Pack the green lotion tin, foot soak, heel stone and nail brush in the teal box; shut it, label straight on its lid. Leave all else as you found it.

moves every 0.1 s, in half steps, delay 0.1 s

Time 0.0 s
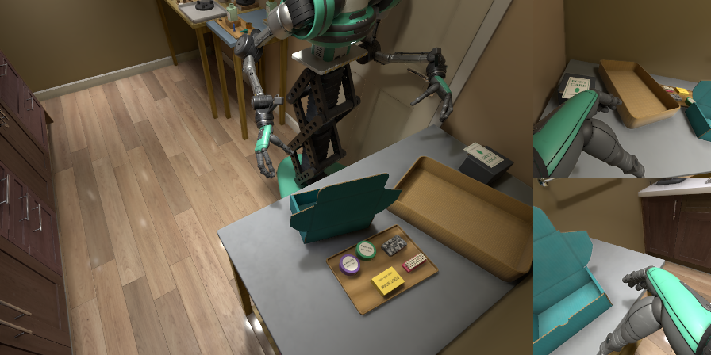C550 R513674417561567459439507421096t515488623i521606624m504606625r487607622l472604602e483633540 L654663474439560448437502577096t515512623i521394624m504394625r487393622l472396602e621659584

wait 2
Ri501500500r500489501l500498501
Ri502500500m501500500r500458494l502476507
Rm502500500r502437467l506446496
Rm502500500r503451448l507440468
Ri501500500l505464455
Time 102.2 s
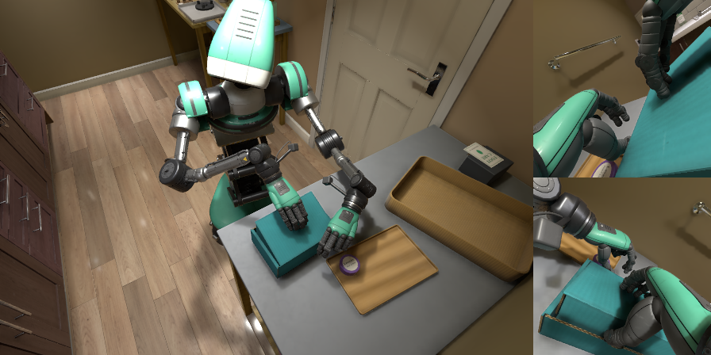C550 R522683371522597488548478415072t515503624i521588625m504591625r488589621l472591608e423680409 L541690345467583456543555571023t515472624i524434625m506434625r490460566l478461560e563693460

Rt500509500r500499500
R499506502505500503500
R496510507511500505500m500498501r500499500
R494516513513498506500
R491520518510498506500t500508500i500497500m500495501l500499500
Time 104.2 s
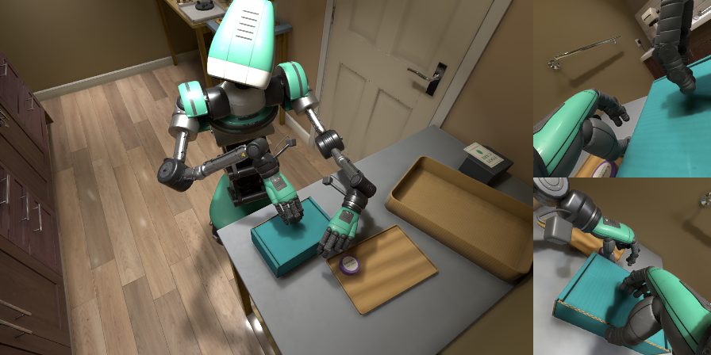C550 R519682376518598495549487414067t515506624i521588625m504588625r488589621l473591609e423678409 L541690345467583456543555571024t515473624i524434625m506434625r490460566l478461560e563693459

R501498503
hold
hold
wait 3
R499496502
R498496503
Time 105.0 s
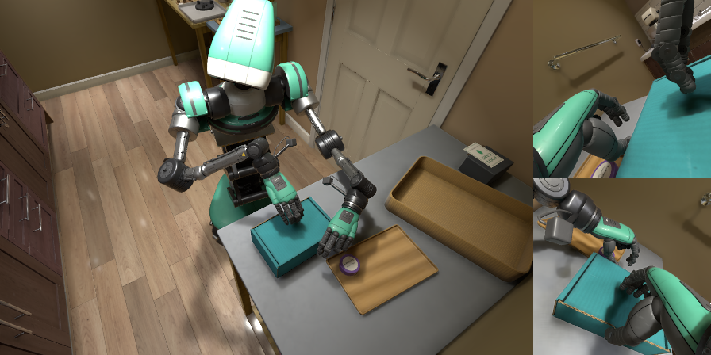C550 R519682376518598495549487414068t515506624i521588625m504588625r488589621l473591609e423678409 L541690345467583456543555571024t515473624i524434625m506434625r490460566l478461560e563693459

hold
hold
hold
R497482505t500503500i500497500m500497500r500496500l500497501 L503478495
R492464509500498500500t500509500i500491500m500491500r500491500l500491501 L509458494500498500500
R488450509497490498500t500512500i500488500m500488500r500488500l500488500 L527438502498492499500
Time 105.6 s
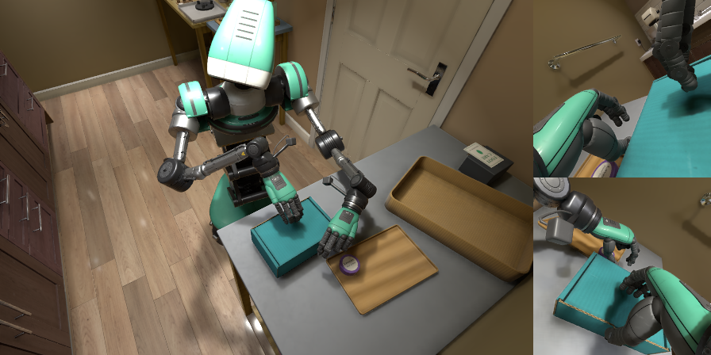C550 R519681377517598495549487414067t515506624i521587625m504588625r488588621l473590609e423678409 L541689344467583456543555571024t515473624i524434625m506434625r490460566l478461560e563692459

R486454503495482497500t500511500i500488500m500488500r500488500l500490499 L548438520498482499500
R487470490493474496500t500510500i500488500m500488500r500488500l500491499 L571448541496470500500
R488488478493468493500t500509500i500488500m500488500r500488500l500488500 L584466559496464500500
R488502469493466493500t500510500i500494500m500490500r500493500l500489500 L592480568495462497500
R488506467491464492500t500509500i500494500m500495500r500495500l500495500 L594484569493462496500
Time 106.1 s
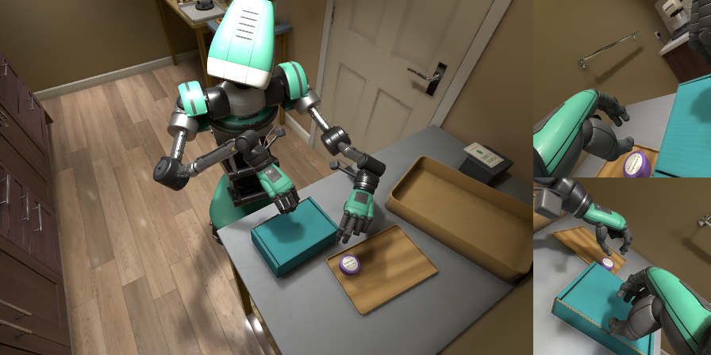C550 R516672376521598494562482424031t515523625i521568626m504568625r488568621l473572609e419676409 L555676351476582448530557577024t515473624i524434625m506434625r490460566l478461560e571693465

R485506463490464494500t500504500m500497500r500497500l500497500 L594490569491462495500
R485508460493464493500t500502499l500499500 L596494569491462495500
R482506456491464495500t501510497i500494498m500496499 L597494567490464494500
R481506451491464495500t500501500i500500499m500499500 L599496564488466493500
R480506448490466494500i500501500m500501500 L601500562486468492500
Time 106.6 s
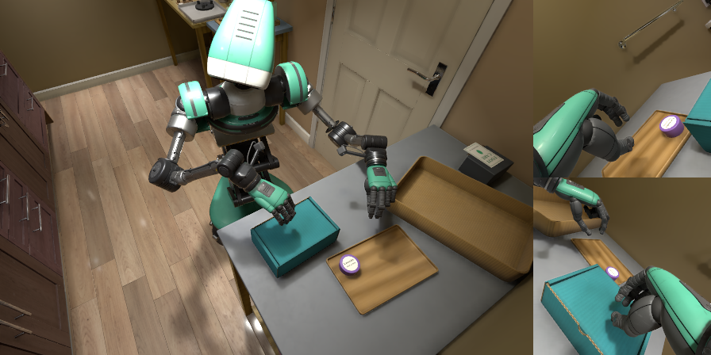C550 R513674366528596495581473448014t515533624i521561625m504562625r488563621l472565609e414680410 L579673368498578438506562578024t515473624i524434625m506434625r490460566l478461560e581701483

R479508447490466494500i500503501 L602502563487470490500
R480510448490466494500 L601502565487472490500
R481508451490464494500 L599502564487474490500
R483508455489466491500 L599506564486478492500
R486506458490470494500 L598508565486480492500e500518561
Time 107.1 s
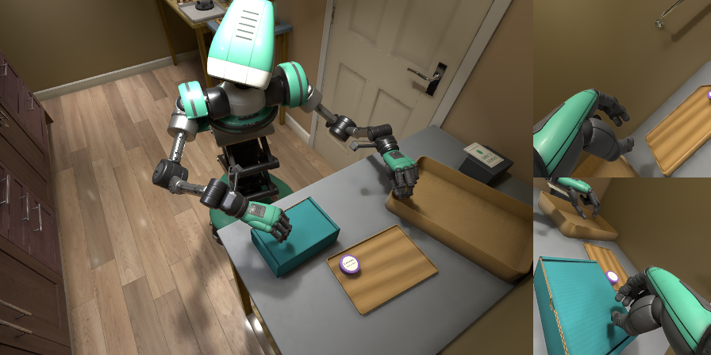C550 R509676353535594497591466477016t515532624i521562625m504562625r488563621l472565609e418679410 L605673384521570431492571570024t515473624i524434625m506434625r490460566l478461560e586707501

R488506467491476495500 L598508570487482494500e498514560
R492502479495482497500 L597508571489484495500e500508561
R496502491497492498500 L596508573490486496500e504500561
R498498499 L593510574492488498500e504496561
L591512577491490499500e504490561
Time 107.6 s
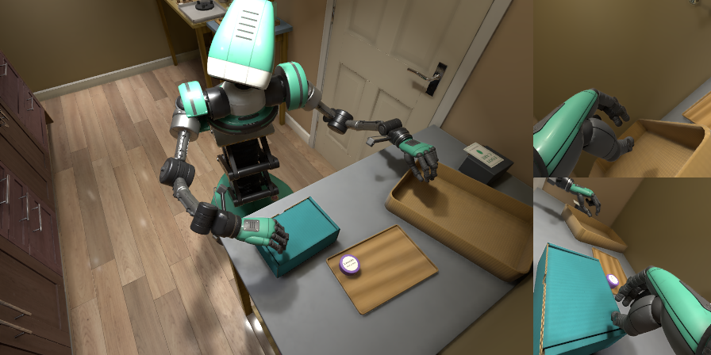C550 R506677346539592499592461497016t515531624i521562625m504562625r488563621l472565609e424676408 L630675401534561428486579560024t515473624i524434625m506434625r490460566l478461560e586709517

L590512579491492499500e506484562
L591514582492492502500e507478561
R500500500 L591512582493494503500e506478551
L589512581495496504500
L586514581495496504500
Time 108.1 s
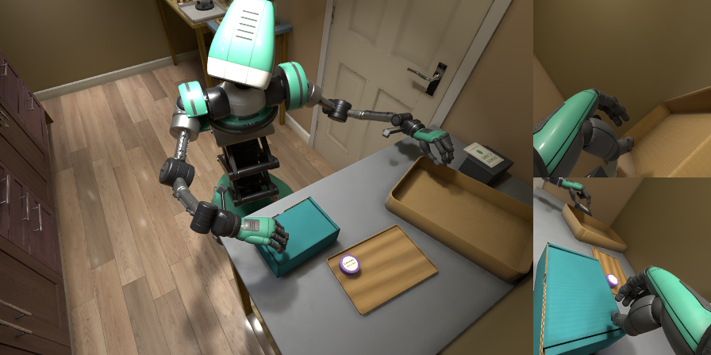C550 R506677346539592499592461497016t515531624i521562625m504562625r488563621l472565609e424676408 L653678421539556427482583553024t515473624i524434625m506434625r490460566l478461560e587705532

L585516583495496504500
L587516584494496506500
L588516582494498506500
L586516581494498506500
L586518578497498505500
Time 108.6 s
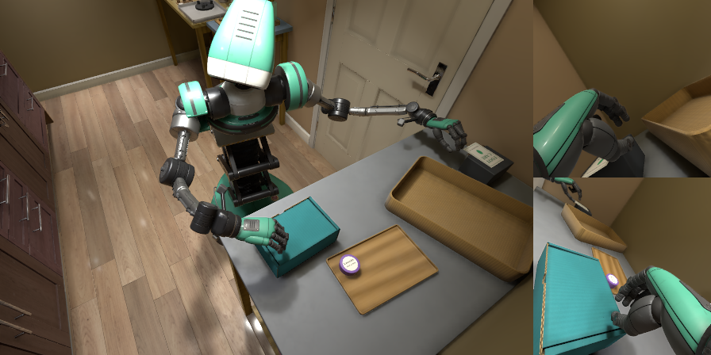C550 R506677346539592499592461497016t515531624i521562625m504562625r488563621l472565609e424676408 L674682442538554425477584549024t515473624i524434625m506434625r490460566l478461560e587705532

L582516574497500505500
L567516555497500505500
L552514534
L528510515501498503500
L511502505
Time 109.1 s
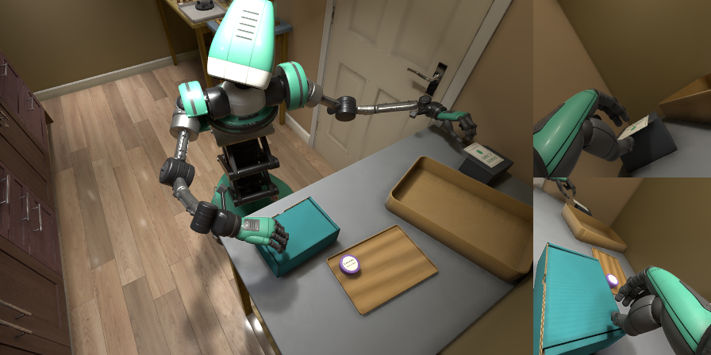C550 R506677346539592499592461497016t515531624i521562625m504562625r488563621l472565609e424676408 L693686457536553423474585546024t515473624i524434625m506434625r490460566l478461560e593698526

hold
hold
hold
L502504489t500498500i500502500m500501500
L504510479t501492498i499503499m500503499r500500499l501499499
L507512474t500498500i500501500m500502500r501500500l501500500
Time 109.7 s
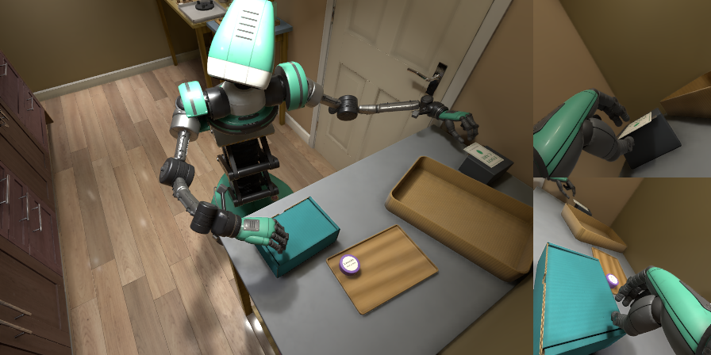C550 R506677346539592499592461497016t515531624i521562625m504562625r488563621l472565609e424676408 L694687457536553423473585546023t515473624i524434625m506434625r490460566l478461560e594697525

L507512476t500496500i500501500m500502500r501500500
L511510479t501487496i499507498m500506497r500500498l500500498
L512508481t500501500i500500501m501500500r499500500l500499500
L507504488t501493498i500503499m500504499r499500499l500500499
Lt499507502i501498501m500498502r500500501l500500501
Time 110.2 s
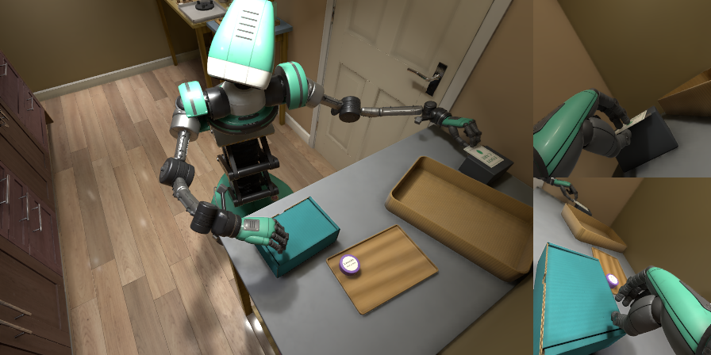C550 R506677346539592499592461497016t515531624i521562625m504562625r488563621l472565609e424676408 L696690451536553423473585546007t516462622i523439624m506440623r490460565l479461559e595695519

Lt500497500i500502500m500501500l501500500
Lt499506502i500498501m500498501r500500501l500500501
hold
Lt500499501i500504500m500503501
Lt500496500i500504500
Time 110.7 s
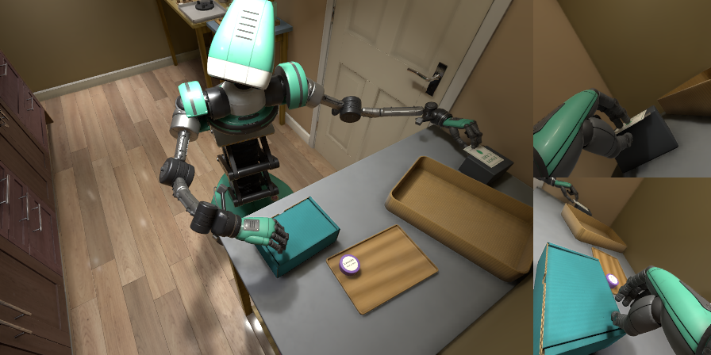C550 R506677346539592499592461497016t515531624i521562625m504562625r488563621l472565609e424676408 L697690450536553423473585546014t515468624i523438625m506438625r490460566l478461560e596694519

Lt500495500i500505500m500505500
Lt500496500i500505500m500501500
Lt500496500i500505500
Lt500496500i500500499
Lt500496500i500499499
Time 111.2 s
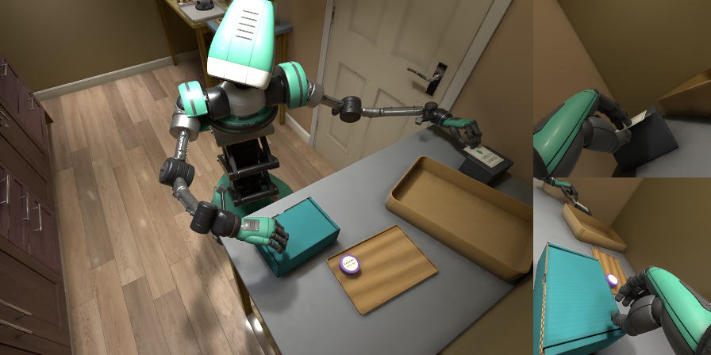C550 R506677346539592499592461497016t515531624i521562625m504562625r488563621l472565609e424676408 L697690450536553423473585546003t515461625i524444626m506441626r490460566l478461560e596694519

Lt500497499i499504499m500503499
Lt500493497i499507499m500505498r500500498l501500498
Lt501490496i498509498m499507497r500500497
Lt501489496i499507498r500500497l501500497
Lr500500497
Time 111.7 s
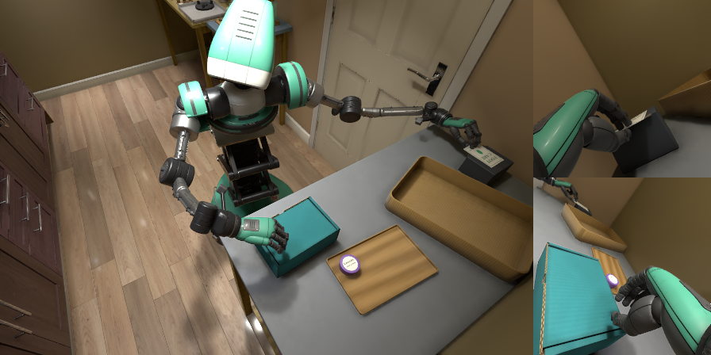C550 R506677346539592499592461497016t515531624i521562625m504562625r488563621l472565609e424676408 L697689450536553423473585546001t515459624i524445626m506443625r490460564l479461558e596694519

L500496500m500505498r500500497l501500497
L499484502t501491497r500500497
L499472502i498507497r500500497l500500498
L498466503r500499497l500500498
L498456503t501492497i498508497m500504498l500499498e507484516
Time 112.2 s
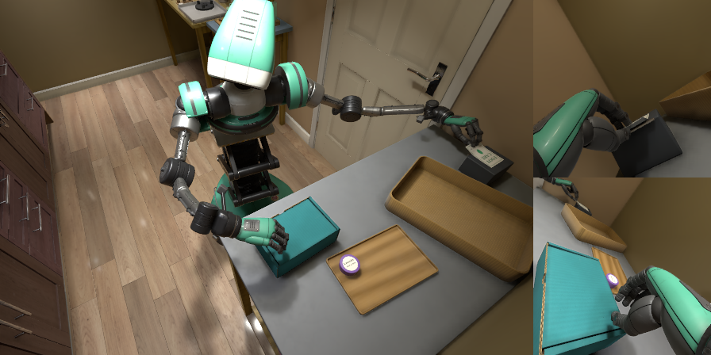C550 R506677346539592499592461497016t515531624i521562625m504562625r488563621l472565609e424676408 L697686450536553423473585546000t515457623i524445626m506444625r490460559l479461554e596694519

L500444504
L500434504i499506498r500499498l500499499
L499428506
L487428499
L467430485498500499500r499498499l500499499
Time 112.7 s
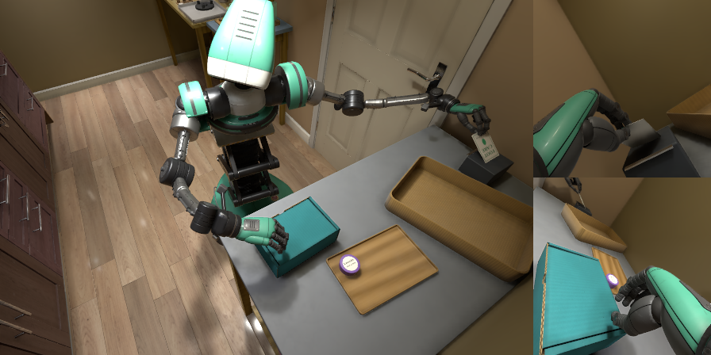C550 R506677346539592499592461497016t515531624i521562625m504562625r488563621l472565609e424676408 L696672451536553424473584546000t515457623i524447625m506445625r490459556l479459552e598689523

L442446464
L423462446
L409478435498500499500
L405482432e485522533
L402484435498502499500e489510533
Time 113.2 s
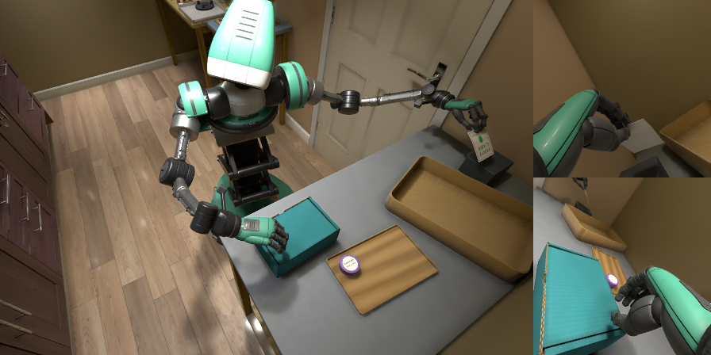C550 R506677346539592499592461497016t515531624i521562625m504562625r488563621l472565609e424676408 L679661440537553423473585545000t515457623i524447625m506445625r490457556l478458551e595692529

L401484436e494500529
L399486438498502499500
L398488437498502499500
L397492439
L397492442500502500500
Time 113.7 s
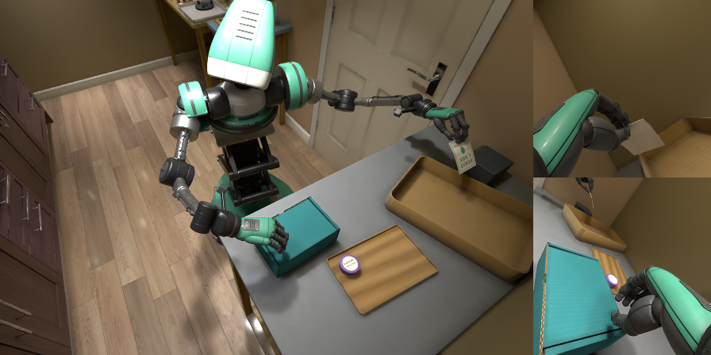C550 R506677346539592499592461497016t515531624i521562625m504562625r488563621l472565609e424676408 L655658424537552423475586545000t515457623i524447625m506445625r490457556l478458551e593694535

L397494446
L395494449
L391494452
L391496452
L392498455
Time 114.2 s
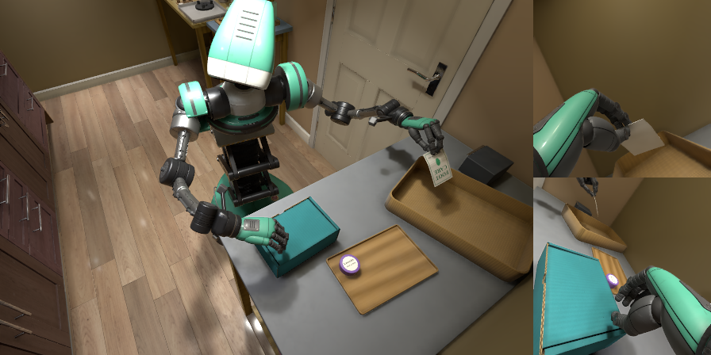C550 R506677346539592499592461497016t515531624i521562625m504562625r488563621l472565609e424676408 L628656410537552423475586545000t515457623i524447625m506445625r490457556l478458551e589704524

L391500456
L390502458
L389504460
L388506461t501493498i498507498m500503499
L388508461499500497500
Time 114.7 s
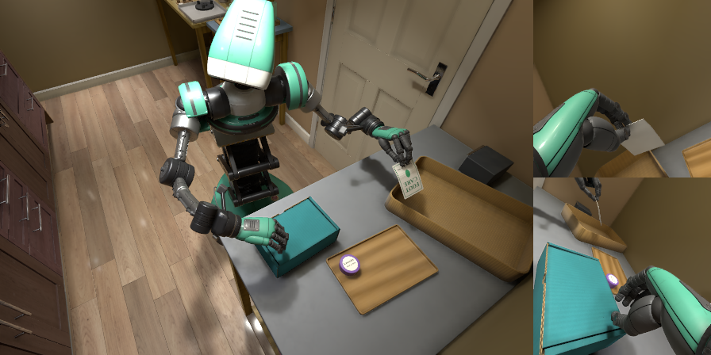C550 R506677346539592499592461497016t515531624i521562625m504562625r488563621l472565609e424676408 L601657399537551422474586545000t515457623i524447625m506445625r490457556l478458551e582713509

L388510461498498499500
L387512463498498499500
L387512463
L387514463498500499500
L388514464497498498500
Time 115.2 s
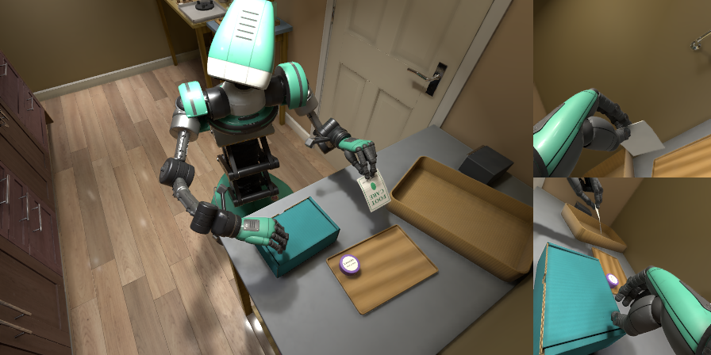C550 R506677346539592499592461497016t515531624i521562625m504562625r488563621l472565609e424676408 L573659390538550422474586543000t515458624i523448625m507444625r490457556l478458551e569719493

L388514464
L388514461497500498500e455498456
L388514461497500498500e473484455
L390514461e491470450
L390512461498498499500e496458441
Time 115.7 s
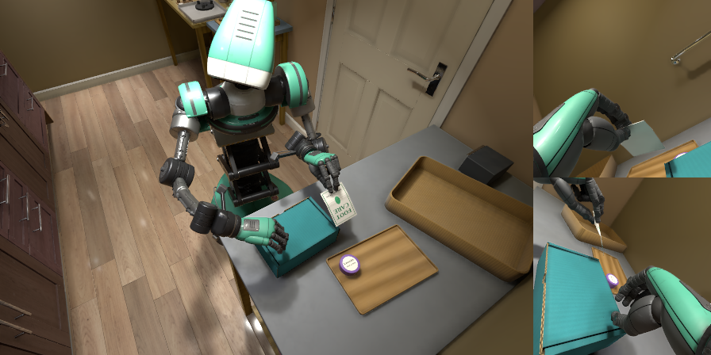C550 R506677346539592499592461497016t515531624i521562625m504562625r488563621l472565609e424676408 L545663380540547421475588540000t515458624i523448625m507444625r490457556l478458551e556720481

L394510458498498499500e499448433
L399508459498498499500e491444431
L410506463498500499500e475458442
L431502471e465474462
L455498482
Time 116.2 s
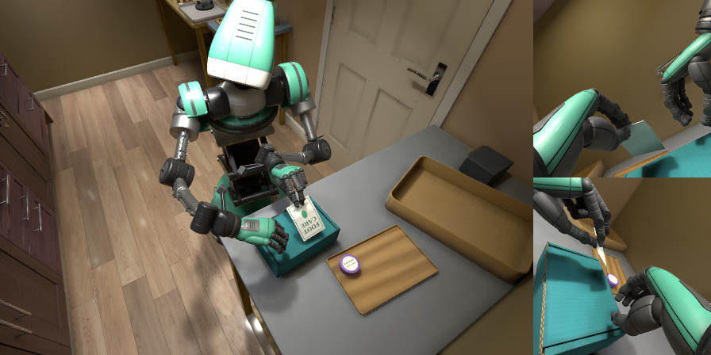C550 R506677346539592499592461497016t515531624i521562625m504562625r488563621l472565609e424676408 L520665370542545421476589538000t515458624i523448625m507444625r490457556l478458551e553709466

L481498493
L496500500
hold
hold
L502502501498498503500
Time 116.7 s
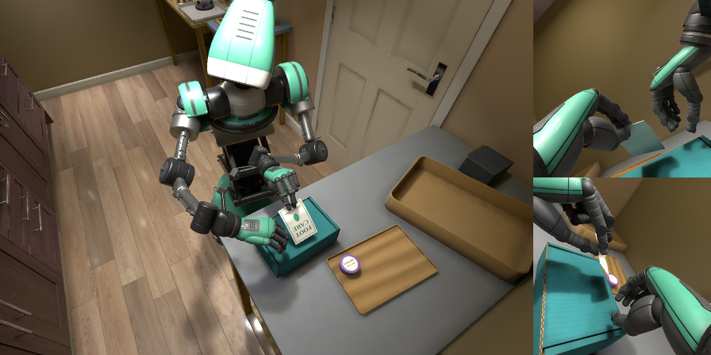C550 R506677346539592499592461497016t515531624i521562625m504562625r488563621l472565609e424676408 L516665368541546421476589539000t515458624i523448625m507444625r490457556l478458551e548707463

L503508502495496509500
L505514503492494514500
L505518503490494517500
L503520502492494514500
L502520501495496509500
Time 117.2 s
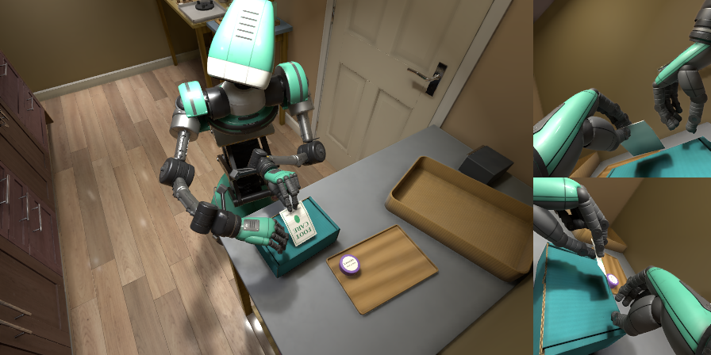C550 R506677346539592499592461497016t515531624i521562625m504562625r488563621l472565609e424676408 L517668368540545420465588532000t515458624i523448625m507444625r490457556l478458551e547709464

L497522505
L493526512499498502500
L490528517
R502500501 L488530519
R516500505 L491534515e508512514
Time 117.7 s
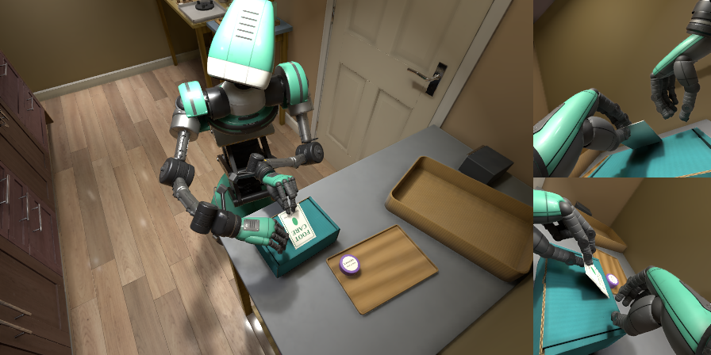C550 R506677346539592499592461497016t515531624i521562625m504562625r488563621l472565609e424676408 L515674371540545420462588530000t515458624i523448625m507444625r490457556l478458551e545713467

R535500512 L492534514
R560500521 L493534512
R578502527 L495532511
R585504529e539494501 L499520506
R579504528
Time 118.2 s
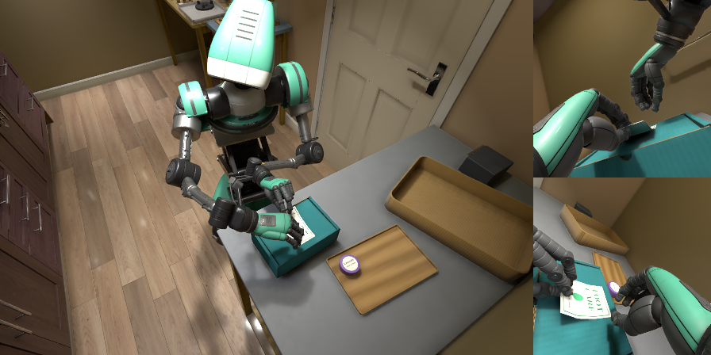C550 R519678350539592499592461497016t515531624i521562625m504562625r488563621l472565609e429676408 L513683374540544420462588530000t515458624i523448625m507444625r490457556l478458551e546716470

R560512521
R540524515
R519534507
R505534503
R494530501 L499498502
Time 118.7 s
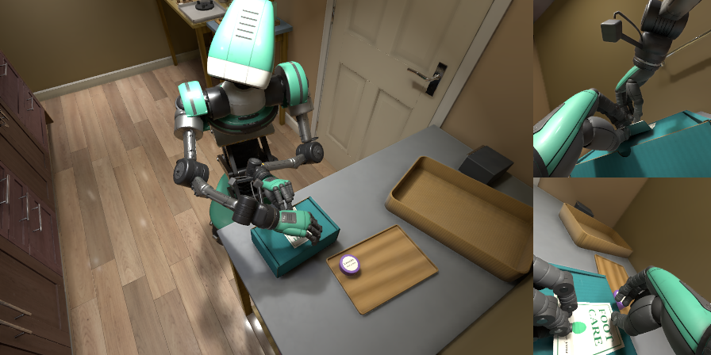C550 R530683354539592499592461497016t515531624i521562625m504562625r488563621l472565609e435677409 L514683374540545420462588530000t515458624i523448625m507444625r490457556l478458551e546716471

R490524501
R493520500
Rt500494501
Rt500491502
Rt500490503
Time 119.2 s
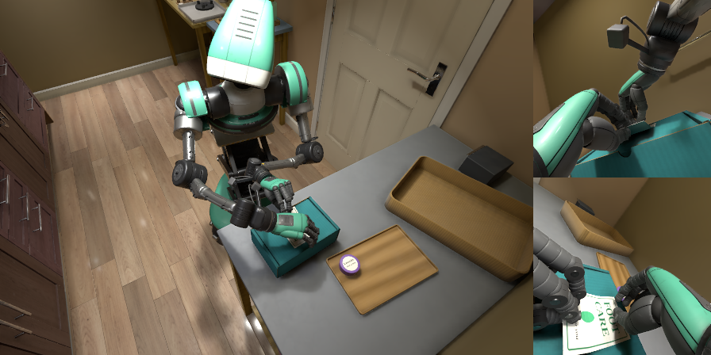C550 R529685354540592498592460497010t515538622i521562625m504562625r488563621l472565609e434680410 L513683374540544420462588530000t515458624i523448625m507444625r490457556l478458551e546716471

Rt500489503
Rt500487504 Lt501497499i500503499m500502499
Rt500486504 Lt500499500i500501500m500499500
Rt500485504 Lt500501500i500499500
Rt500484503 Lt500502500i499498500m500498500
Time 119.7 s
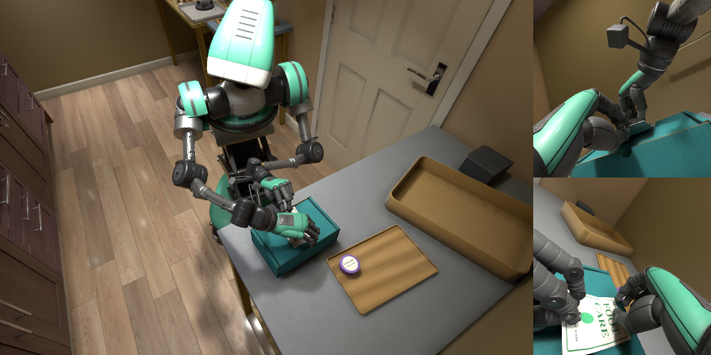C550 R529685354540592498592460497011t515537623i521562625m504562625r488563621l472565609e434680410 L513683374540544420462588530000t515458624i524447626m507444625r490457556l478458551e546716471

Rt500484503 Lt500502500i500497500m500497500
Rt500483503 Lt500503500i500497500m500497500
Rt500482503 Lt500508500i500493500m500495500r500502504l500501501
Rt500481503 Lt500510500m500497500r500501504l501502505
Rt500480503 Lt501509500r500502507l500501504
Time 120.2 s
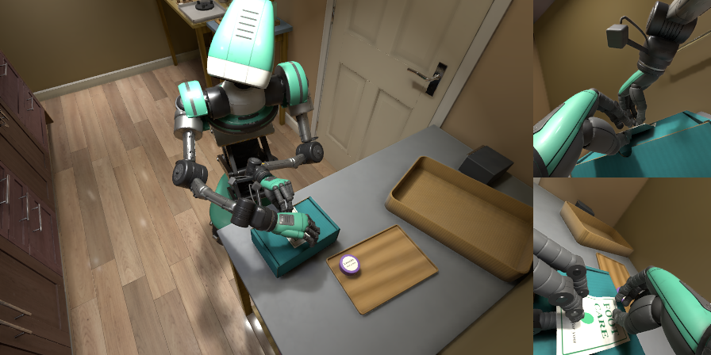C550 R529685354540592498592460497012t515536624i521562625m504562625r488563621l472565609e434680410 L513683374540545420462588530010t514465624i523441626m507439625r490458558l478459552e546716471

R498516499t500480503 Li501498500l500501503
Rt500479503 Lr500499503l500500502
R497520498 L498496499r500500502
R494520499t500478502 L495494504r500500502l501500502
Rt500477502 L490494513t502499500
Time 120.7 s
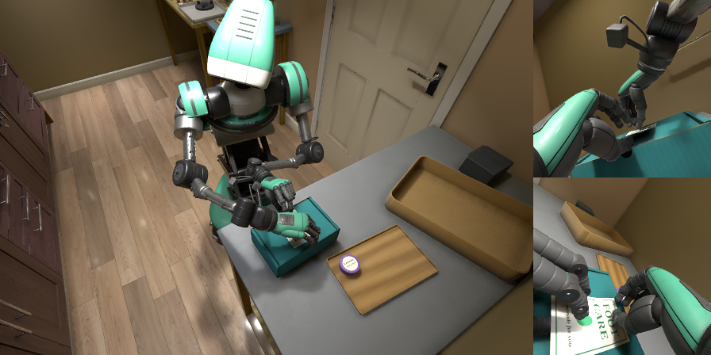C550 R529685354540592498592460497013t515535624i521562625m504562625r488563621l472565609e434680410 L514683374540544420462588530018t514472624i524438626m507438625r490459564l478460557e546716471

R497520498t500476503 L484496523l501500502
Rt499476503 L479492530t501498500r500501501
L480486525506504499500t501497500l500500501
Rt493480502 L486478515517508499500t500497500
Rt491481502 L500474500527508498500
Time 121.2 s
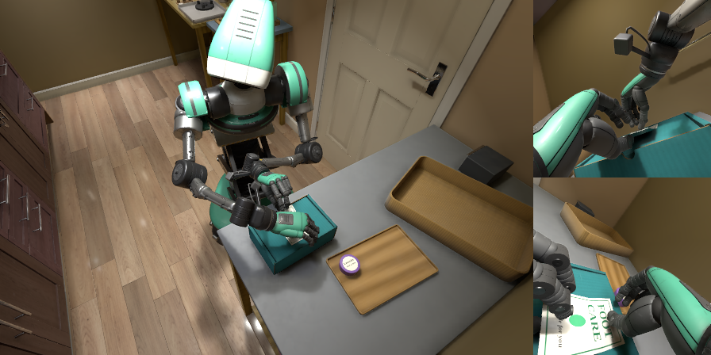C550 R529684355540592499592460497019t521529624i521562625m504562625r488563621l472565609e434680410 L510681379539546420463587532016t516470625i524438626m507438625r490460566l478461559e545717472

Rt490482502 L516474477532508498500t499499500e500478474
Rt490482502 L526480457529508499500
Rt489483502 L539490437517506499500
Rt488483501 L541512434507502500500
Rt488484501 L533534450503500499500
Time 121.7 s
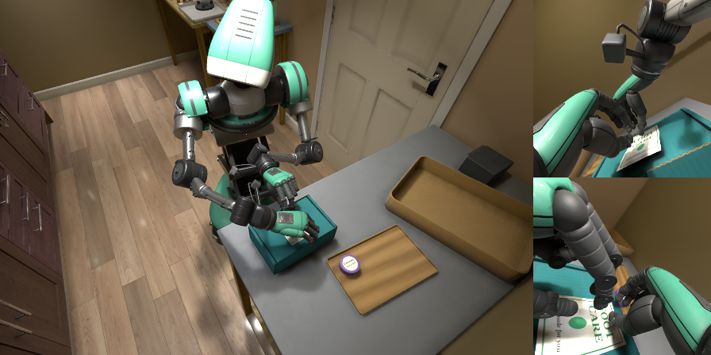C550 R529684355540592499592460497018t519530625i521562625m504562625r488563621l472565609e434680410 L516676371536561429467579552015t515468625i524438626m507438625r490460566l478461559e545712467

Rt487484501 L518546471
Rt487485501 L508546486
Rt486486500 L501524494
L499494497
Rt486487500 L494482506t500504501e502494492
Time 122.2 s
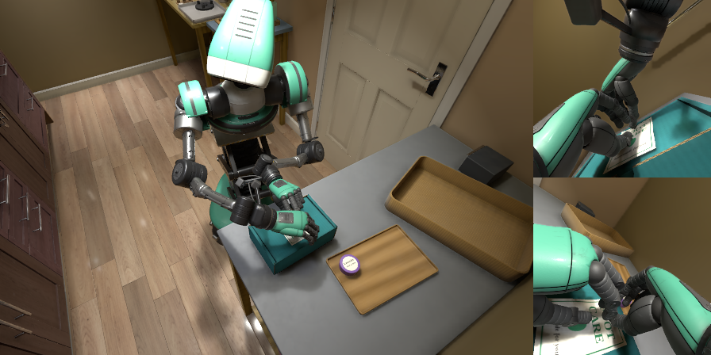C550 R529684356540592499592460497018t517530625i521562625m504562625r488563621l472565609e434680410 L519684367536561430467579552012t515465624i524438626m507438625r490460566l478461559e547713468

L485488521
Rt486487501 L483510525t500501500
L490528513
Rt487487501 L499532502
Rt488487501
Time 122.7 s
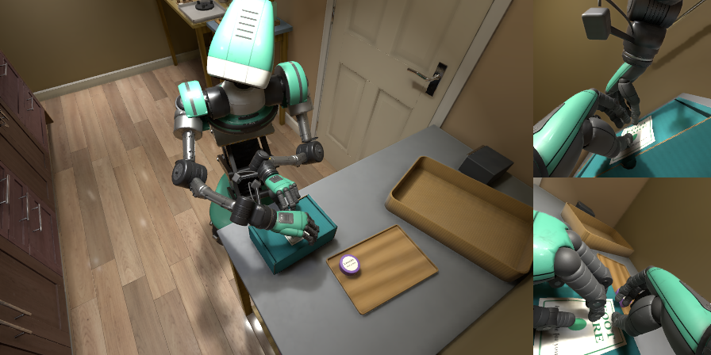C550 R529684355540592499592460497017t514531624i521562625m504562625r488563621l472565609e434680410 L516684371536561429467579552013t515466624i524438626m507438625r490460566l478461559e546714469

Rt489487500
Rt490487500 L502508492t499505501
Rt491487501 Lt499506502
Rt492487501 L502506492t499510502i500497500m500497501
R504516490 L502492492t499518501i500492500m500492500
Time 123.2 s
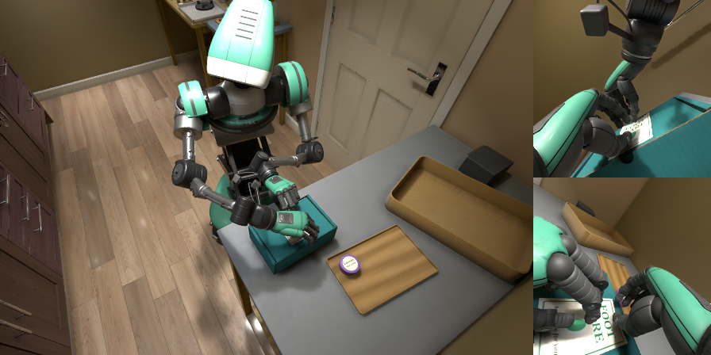C550 R529684355540592499592460497016t513532624i521562625m504562625r488563621l472565609e433680410 L516685371536561429467579552011t515464624i524438626m507438625r490460566l478461559e546715470

R508510491t493487501 L500474496t499526500i500487500m500487500
R512502491 L495456509t499527500i500489500m500489500
R511496493t495490501 L485444524t500522499e491482480
R507482497 L476438539t500506500
R498466499t499496501 L469440547t500493501
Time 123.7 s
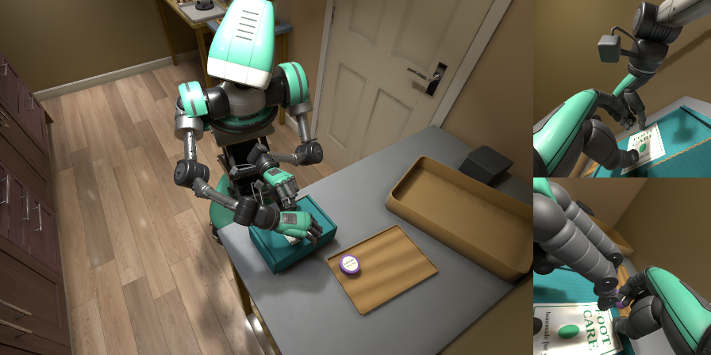C550 R531683354539592499592461496024t509523625i521562625m504562625r488563621l472565609e436679409 L514675374536562430467579552055t515494624i524424626m507424625r490460566l478461559e545713467

R483450494t504504500 L471452543t500489501
R463446487t507509500 L479464534
R440454475t506509499 L490482517
R424460467t503506499 L496494507
R415464462
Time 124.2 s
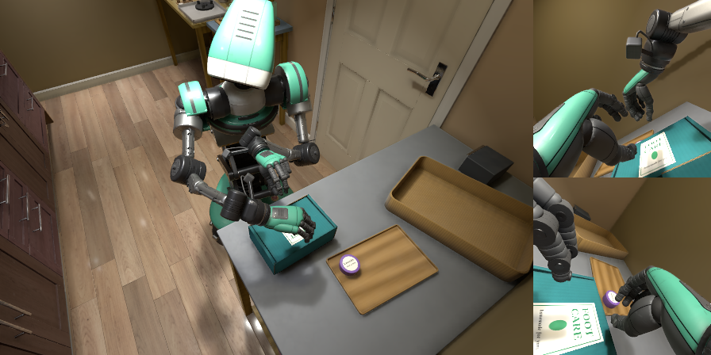C550 R522672351539592498592461497019t514529625i521562625m504562625r488563621l472565609e434673408 L509666382536562430467579552045t515484625i524424626m507424625r490460566l478461559e541710463

R419466464 Lt500499500
R434472474
R453480481
R476490490
hold
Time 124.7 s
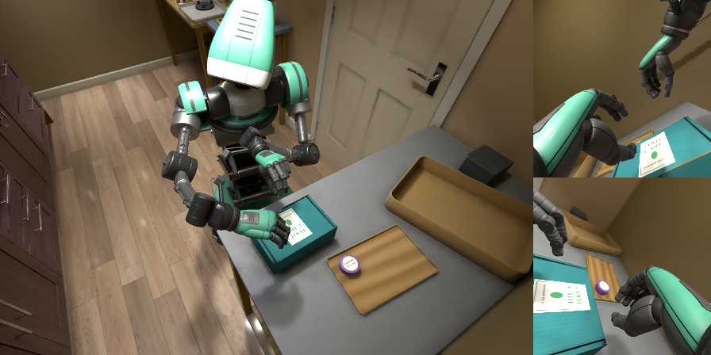C550 R506665343539592499592461497017t514531624i521562625m504562625r488563621l472565609e429667407 L509666382536562430467579552045t515483625i524424626m507424625r490460566l478461559e540710463

hold
R500500500 L500500500
hold
hold
hold
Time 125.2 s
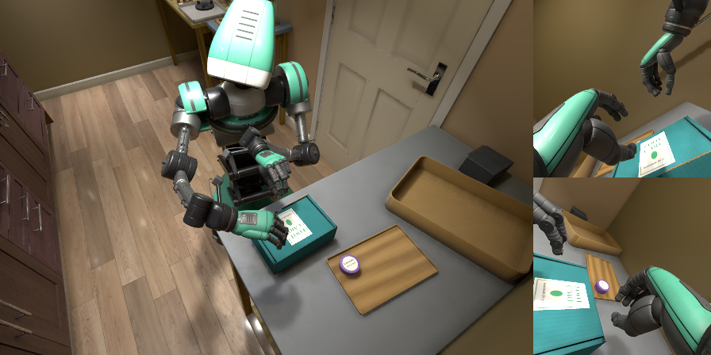C550 R505665343539592499592461497017t514531624i521562625m504562625r488563621l472565609e428666407 L509666382536562430467579552044t515483625i524424626m507424625r490460566l478461559e540710463

hold
hold
hold
hold
hold
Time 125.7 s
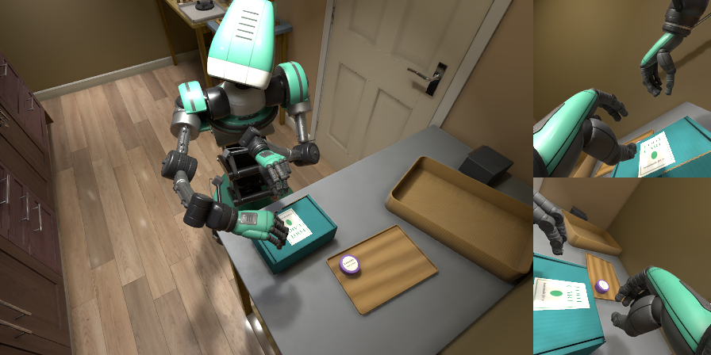C550 R505665343539592499592461497017t514531624i521562625m504562625r488563621l472565609e429666407 L509666382536562430467579552044t515483625i524424626m507424625r490460566l478461559e540710463

done
